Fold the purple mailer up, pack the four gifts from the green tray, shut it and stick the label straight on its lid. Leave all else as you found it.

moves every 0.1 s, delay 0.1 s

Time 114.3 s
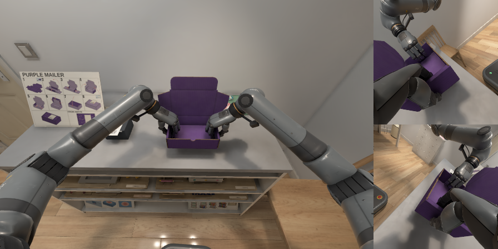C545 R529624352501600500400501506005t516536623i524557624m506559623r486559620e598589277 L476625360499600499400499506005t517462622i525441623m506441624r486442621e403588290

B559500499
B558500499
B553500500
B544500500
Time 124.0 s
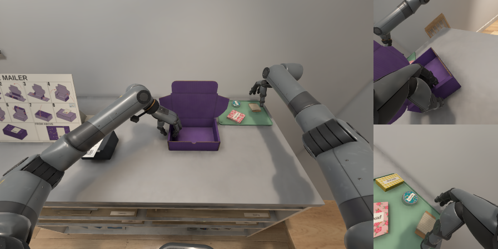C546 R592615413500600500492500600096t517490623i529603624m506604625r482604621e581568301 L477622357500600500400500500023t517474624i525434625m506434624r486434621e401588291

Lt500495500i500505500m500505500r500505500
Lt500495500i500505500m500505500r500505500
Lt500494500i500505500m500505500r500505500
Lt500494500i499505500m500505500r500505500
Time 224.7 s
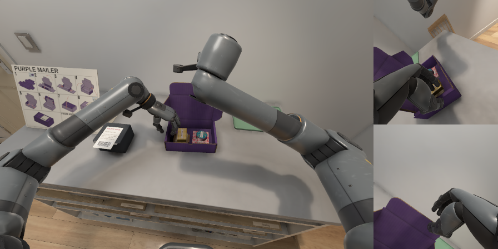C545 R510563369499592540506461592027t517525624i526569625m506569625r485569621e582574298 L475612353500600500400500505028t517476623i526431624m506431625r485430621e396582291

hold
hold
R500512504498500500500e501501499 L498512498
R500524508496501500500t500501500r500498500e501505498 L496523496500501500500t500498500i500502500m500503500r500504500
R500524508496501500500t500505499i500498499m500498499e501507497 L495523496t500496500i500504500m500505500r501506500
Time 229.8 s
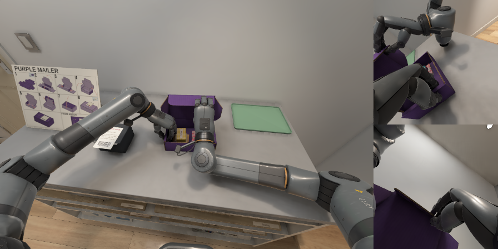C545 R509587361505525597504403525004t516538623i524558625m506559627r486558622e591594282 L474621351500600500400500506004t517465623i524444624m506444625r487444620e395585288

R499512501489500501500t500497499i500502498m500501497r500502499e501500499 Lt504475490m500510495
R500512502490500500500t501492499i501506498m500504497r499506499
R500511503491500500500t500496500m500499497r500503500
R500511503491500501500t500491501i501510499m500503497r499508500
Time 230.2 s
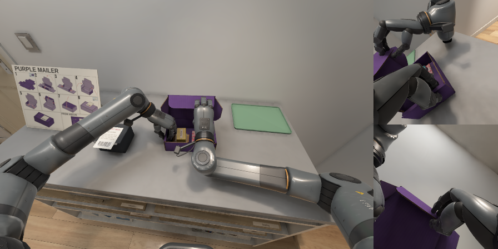C545 R509591361504538593505407537017t517532623i525564624m506568626r486562621e591594281 L474621351500600500400500506004t517465623i524444624m506444625r487444620e395585288

R500510503492500501500t500493501i501510500m500503498r499507500
Ri500505501m500502498
R501504502i500499501m500499499 L500500500
Ri500497501m500497500
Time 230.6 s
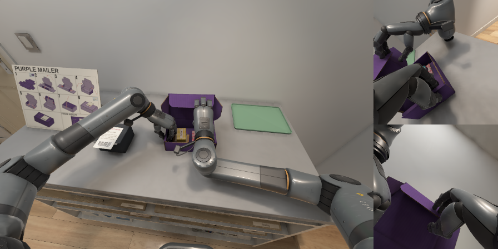C545 R509595362504546589506411546035t517523623i526575624m506576623r485571621e591595280 L474621351500600500400500506004t517465623i524444624m506444625r487444620e395585288

R501503502499500500500i500496500m500496500
Ri500495500
Rm500496500
Ri500495500m500496501
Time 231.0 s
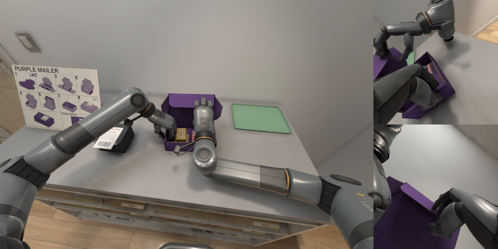C545 R509595362503546589506411546035t517522624i526574625m506574623r485571621e591595280 L474621351500600500400500506004t517465623i524444624m506444625r487444620e395585288

hold
Ri500496500m500496501
hold
hold
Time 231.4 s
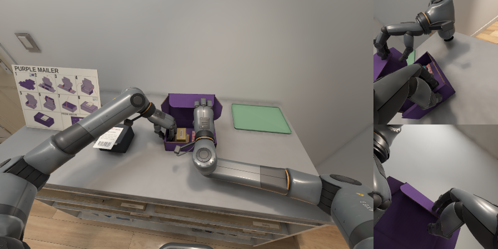C545 R509595362503546589506411546032t517522624i526570625m506572625r485571621e592595280 L474621351500600500400500506004t517465623i524444624m506444625r487444620e395585288

hold
R501496499498500500500t500498500i500502500m500498499r500502500
R500490496497500500500t500496500i500505500m500501499r500504500
R500487494497500500500i501506500
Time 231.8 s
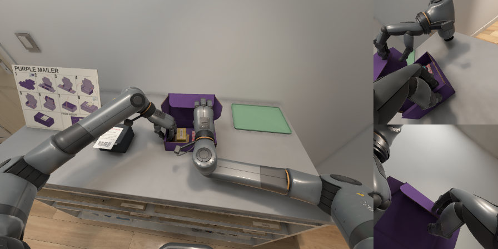C545 R509595362503546589506411546031t517522624i526569625m506572625r485571621e592595280 L474621351500600500400500506004t517465623i524444624m506444625r487444620e395585288

R500486493497500500500t500499500i500503500r500501500 Lt503481493i499511496m500507497
R500484493497500500500t500498500i500503500m500503500r500502500e501496503 Lt501493498i500504499m500503499r500501500
R500482491497500500500e501495504 Lt500501500i500499500m500499500r500499500
R500482489497500500500t500496500i500504500m500505500r500503500e501496502 L500499500t500501500i500499500m500499500r500498500
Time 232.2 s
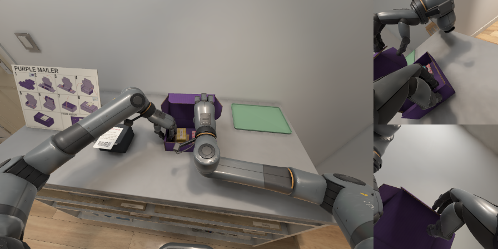C545 R509588358503551586506414550039t517519624i526575625m506574624r485575621e593594280 L474621351500600500400500506004t517465623i524444625m506444625r487444620e395585288

R501484487497500501500t500498500i500502500m500502500e501497500 L500499500t500499500r500499500
R505487482496501501500t500497500i500503500m500503500r500503500e505498497 L500499500t500499500
R508490480494500500500t501500500i500499500m500499500r500500499 L500497499t500501499i500498499m500498499r500497500
R504484492491499500500t500501500i500499500r500499500 L500490499t500508499i501490500m500489499r499491500
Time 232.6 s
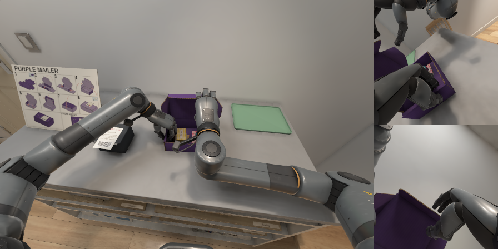C546 R510582352503555583506417555045t517516624i526578625m506578624r485578621e594592280 L474621351500600500400500506008t517467624i524442625m506443626r486443621e395585288

R499476508487499500500t500501500 L500481498t500503499i500496499m500495499r500497500
R496469519485498499500 L497474497500498500500t500506500i501494500m500493500r499494500
R497465524483496498500e488478525 L491469496500496499500t500508501i501492500m500492500r499491500
R502465522483494498500e494474522 L482466495500491498500t500513501i501487501m500487500r499487500
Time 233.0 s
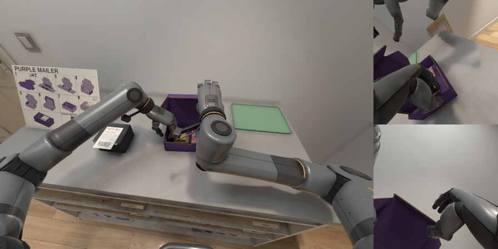C545 R510573354501569572504428569044t517516624i526577625m506577624r485577621e592589285 L473614350500600500400500505019t517472623i525436624m506435625r486437621e393583288

R508467517484493498500 L474465496500485497500t500509501r499489500
R514472513485491498500 L472467502501483496500t500505500m500495500
R518477511486490499500 L475470510501483496500e483485484
R521484510487488499500 L479473519500482496500
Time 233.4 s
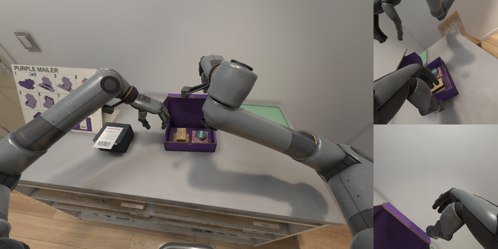C545 R513560361497584554494446584044t517516624i526577625m506577624r485577621e591579292 L464599350504600502401505486043t517483624i526424625m506423625r485423621e385577281

R524491509488487499500 L483475526500482495500
R525499509489486499500 L489477532500483495500
R525505508490485499500 L495479536500483496500
R525511509491485499500 L503481538500483495500
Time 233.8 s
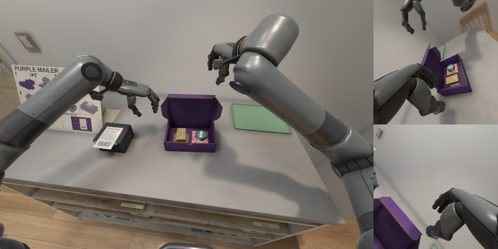C545 R522557364491593536476463590044t517516624i526577625m506577624r485577621e597575289 L457588360511599504409511461044t517484624i526424625m506423625r485422621e383573281

R525517511492484500500 L510482538500483494500
R524524514493484500500 L520482535500483494500
R522530515493484500500 L526484530500484495500
R520535517494483500500 L519490517500490497500
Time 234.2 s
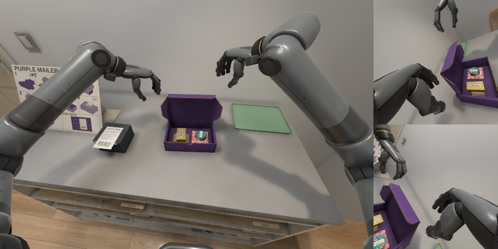C545 R532564368485596522454474585044t517516624i526577625m506577624r485577621e601576284 L461580376518598507423518439044t517484624i526424625m506423625r485422621e389572289

R518536518495484500500 L508497506
R510523511497490500500 L501500500
hold
hold
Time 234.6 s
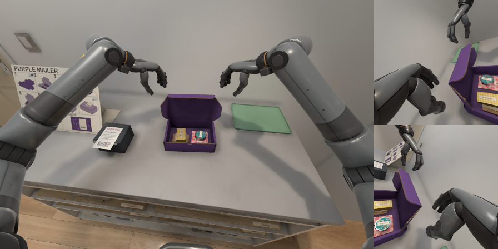C546 R539577374481598510437480575044t517516624i526577625m506577624r485577621e601578283 L465577380520598508429520433044t517484624i526423625m506423625r485422621e393571293

R500499499
R501502500 L500502499
R499511501 L499511499
R496520501 L498520498
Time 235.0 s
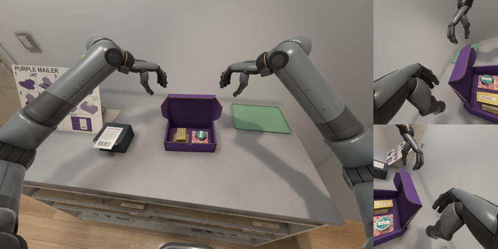C545 R539577374481598511437480575044t517516624i526577625m506577624r485577621e601578283 L466577380520598508429520433044t517484624i526423625m506423625r485422621e393571293

R495523501500499500500 L498523496500499500500
R494521501 L500522496
R488514499 L509514496
R481506498 L517506495
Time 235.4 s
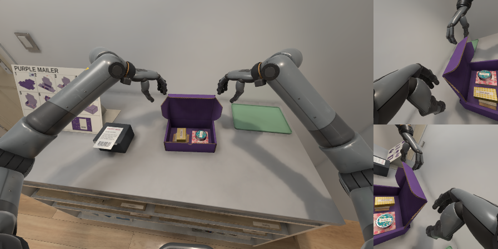C545 R537586375481598510436480575044t517516624i526577625m506577624r485577621e600582282 L465586379520598508429520432044t517484624i526423625m506423625r485422621e391575290

R478501498 L522501495501500499500
R477501497501499500500 L522500494
R479502495 L520502493501500499500
R482504494502499501500 L517503492501500499500
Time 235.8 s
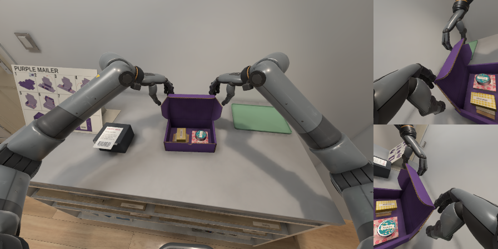C545 R528588374481598510436480574044t517516624i526577625m506577624r485577621e597583284 L473588377520597509430521432044t517484624i526423625m506423625r485422621e393577291

R484504493502500502500 L515504492502501498500
R486506491503499503500 L514505490503501497500
R491507487505497505500 L508507487504502495500
R497508484507496507500 L502508483506504493500t501498500i500500499e486510479
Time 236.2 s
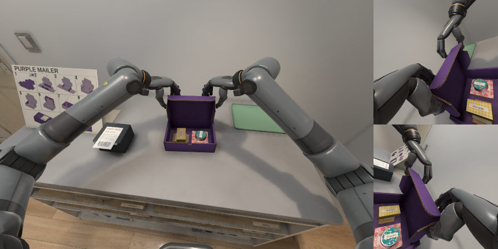C545 R522590371479597513436476573046t516515624i526577625m506577624r485577621e596587283 L480590374523597512430525433046t516485624i526423625m506423625r485422621e394580290

R500508482508496507500t502503500 L498508481507505492500t501497500
R500509482508495507500t502504500 L498508481508505491500
R500510484508495507500 L498509483507505491500t501497500
R501511486507494507500t503504500 L498511486506506493500t501497500
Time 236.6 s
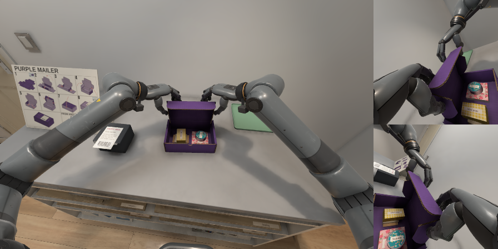C545 R520593364468592522434462565046t516515623i526577625m506577624r485577621e600594273 L480593367534592520429539441046t516485624i526422624m506423625r485422621e389585281

R501512488506494506500 L499512488505506494500
R500512490505494506500 L499513489505506494500t501497500
R500512490505493506500 L499513490505507494500i500502501
R500513491505492505500t501503500 L499514491505508495500t501497500
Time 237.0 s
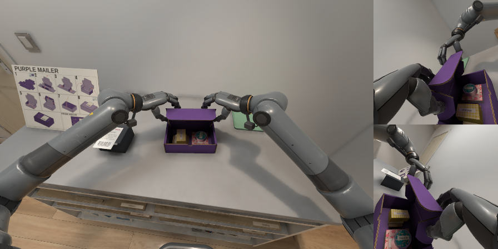C545 R520597359458586528433450555044t517516624i526577625m506577624r485577621e602599263 L480597361545586524429551451045t516484624i526422624m506423625r485422621e385589272

R500515492505491505500 L499516492505509495500
R501517492505490505500 L499518492504511495500i500503500
R501518493505489504500 L499518493504512495500i500504500
R500517494505488503500t500503500 L499518494504512496500
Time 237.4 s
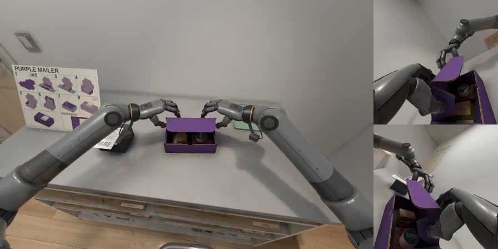C545 R520602355448581528431441542044t518516624i526577625m506577624r485577621e602601258 L480602357554581524428559465045t517484624i526421625m506423625r485422621e385592268

R500515496504489503500 L499516495504511497500i500504499
R501512497503491503500 L497513497503509498500t501497499
R506501500501498501500t499503500 L493502501501502499500
R511490504498505499500 L489491504498495501500
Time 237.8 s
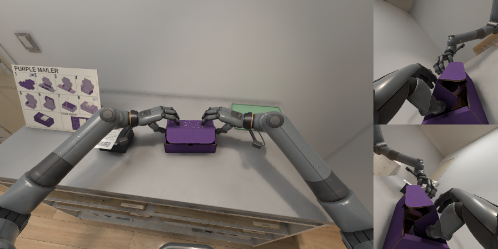C545 R520608352440576525428436527044t518517624i526577625m506577624r485577621e600605256 L479608355562576519426564479044t517483624i526422625m506423625r485422621e389598266

R516482506497508498500 L485483507497492503500t500498500i500504500
R518479507496509498500 L483481508496491503500t499500500
R518478509496509497500t500499500 L482479510496491503500t499502501
R517477510496508497500t500498500 L483476511497492503500i500501500
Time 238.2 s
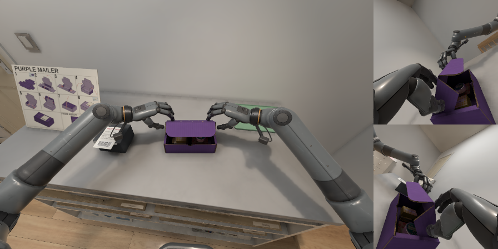C545 R527602354445579527430438537041t517519624i526577625m506577624r485577621e604601256 L473603357557579522427562470040t518481623i526425625m506423625r485422621e385593265

R515473509497507497500 L486473511497493503500i500498500
R512473507498506498500t500498500 L490474509498495503500
R506482504499503499500 L495483505499497502500
R502494501 L498493501i500499500
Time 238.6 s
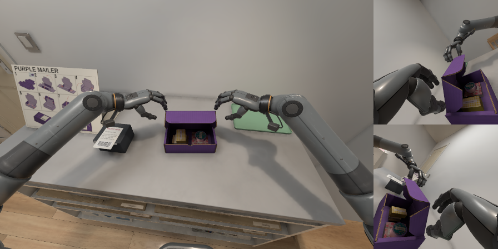C545 R533592358451582529432443547043t517517624i526577625m506577624r485577621e608594258 L467592362552582524428557460043t517483624i526424625m506423625r485422621e381585267

Li500499500
L500500500
hold
hold
R496485496495506498500t500495500i500505500m500505500r500505500 L510506510497504506500
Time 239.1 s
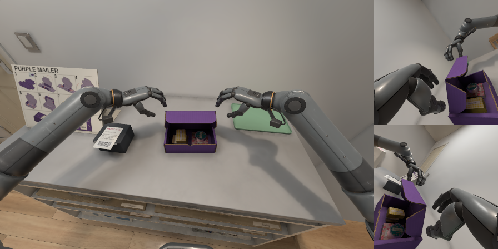C545 R534590358451583529432444547044t517516624i526577625m506577624r485577621e608594259 L467590362551583524428556459044t517483624i526423625m506423625r485422621e381584267

R492471492489511495500t500494500i501506500m500506500r499506500 L521512519495509512500
R490467491487513494500 L526514524494510515500
R489471491488514494500 L528517524494510515500
R487472489489514495500 L530518523494510515500
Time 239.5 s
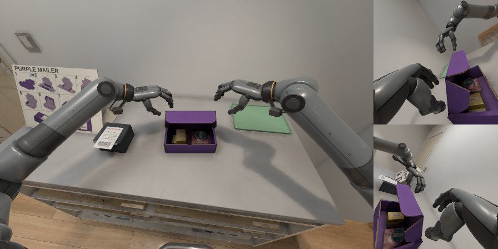C545 R531581355460589523436455562054t517511624i527582625m506582624r484582621e611586262 L473595368541590514418543463044t517483624i526423625m506423625r485422621e387582281

R486474489489514495500 L531519522494510515500
R485478491489515494500 L532520521495510516500
R483482492490515494500 L534521520495510516500
R481486493491516494500 L536522520495509515500
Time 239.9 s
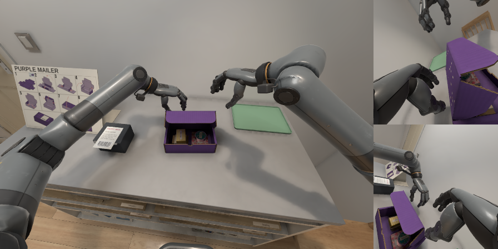C545 R526571351472595516449472581055t517511624i527583625m506583624r484583621e611576272 L486603378521598500406520474044t517483624i526423625m506423625r485422621e405577301

R479490493492516494500 L534521518495509514500
R477495495492516494500 L521513510497506509500
R475499496493516493500
R470505497494516493500 L499500500
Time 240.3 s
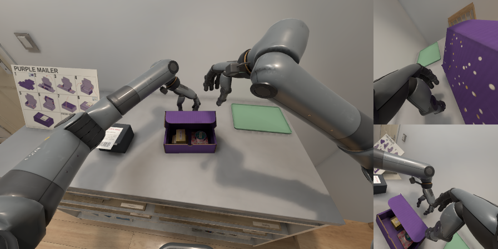C546 R517567348484598508468487594055t517511624i527583625m506583624r484583621e603568285 L498611384501600491401500486044t517483624i526423625m506423625r485422621e428571312

R467510499495516493500
R467517502495517492500
R469520504496516493500e462485525
R480514502498510496500e478487514
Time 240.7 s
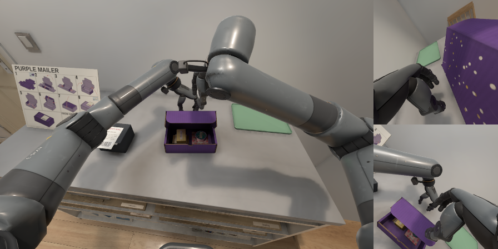C545 R506571348496600502492498600055t517511624i527583625m506583624r484583621e589563298 L498611384501600492401500485044t517483624i526423625m506423625r485422621e429571312

R493505500e493496504
R500500499500500500500e498499501
hold
R500500500
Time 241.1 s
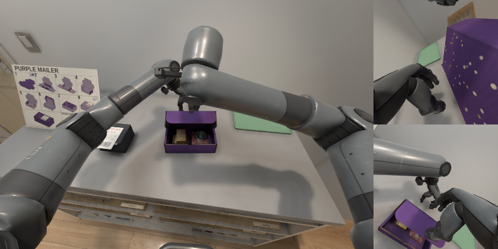C545 R500575349500600500501500600055t517511624i527583625m506583624r484583621e583559302 L498611384501600492401500485044t517483624i526423625m506423625r485422621e429571312

hold
hold
hold
L499500500
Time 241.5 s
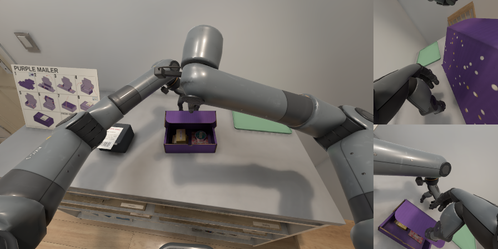C546 R500574349500600500500500600055t517511624i527583625m506583624r484583621e583559302 L498611384502600492401500485044t517483624i526423625m506423625r485422621e429571312

L499500500
hold
hold
R501509504 L500510498
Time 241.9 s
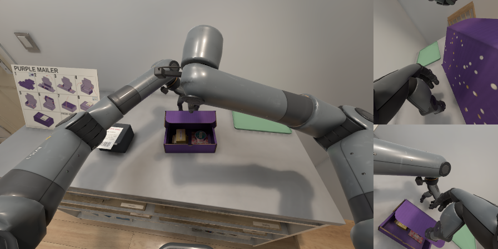C545 R500574349500600500500500600055t517511624i527583625m506583624r484583621e583559302 L498611384501600492401500485044t517483624i526423625m506423625r485422621e428571312

R502518509 L499521497
R502522511 L499525497
R501521510 L498522498
R501519506 L499515496e495504497
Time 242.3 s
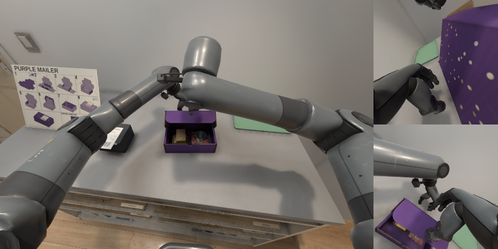C545 R501580352500600500500500600055t517511624i527583625m506583624r484583621e583562301 L497618384501600492401500485044t517483624i526423625m506423625r485422621e428574311

R501516501 L500506495
R501515497 L499500495
R500516495 L500500494
R500519493 L500500495
